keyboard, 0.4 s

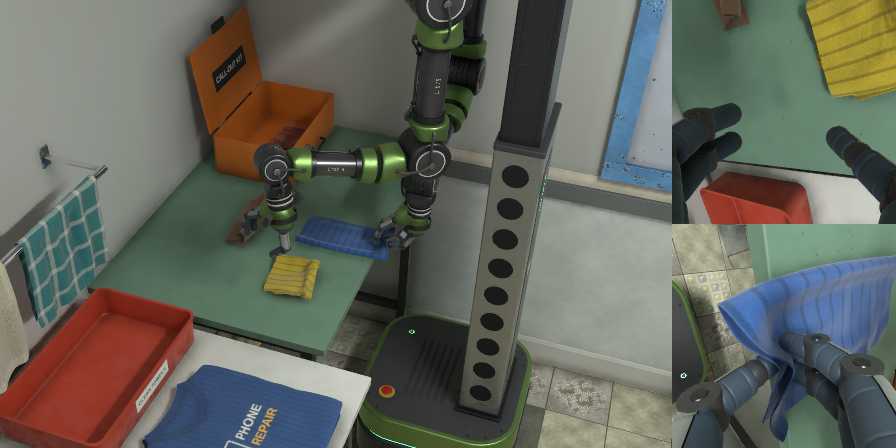R 132 1380 1745, -60 77 22, -72 -64 26, 0, tips 0 -7 146, 12 5 147, -12 5 147. L -161 1244 1575, -36 88 30, 68 47 -56, 62, tips 0 40 146, 12 -39 147, -12 -39 147. Base. Camera 1401, 1 60 80, 100 -1 0

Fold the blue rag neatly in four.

R> d3 r17 w4 l1
